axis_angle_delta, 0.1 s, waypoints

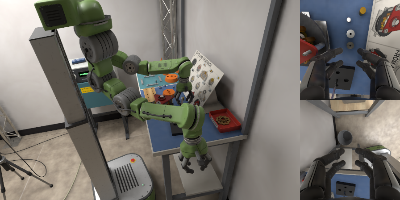R 286 -576 131, 10 -2 -99, -97 24 -10, 25, tips 18 -20 146, 18 21 147, -18 21 147, -18 -20 147. L 518 -110 70, -1 1 -100, 97 -23 -1, 35, tips 18 25 146, 18 -25 146, -18 -25 146, -18 25 146. Base. Camera 9 -951 759, 27 79 -56, 92 -38 -11

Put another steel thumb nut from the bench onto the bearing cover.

right position: 0.0 0.0 0.0; rotation: -0.02 0.99 0.10 0.6; index: 0.0 0.0 0.0; middle: 0.0 0.0 0.0; ring: 0.0 0.0 0.0
left position: 0.0 0.0 -0.6; rotation: -0.33 -0.64 -0.69 0.9; gripper: 3.6; thumb: 0.0 0.0 0.0; index: 0.0 0.0 0.0
base: 0.0 0.0 0.0
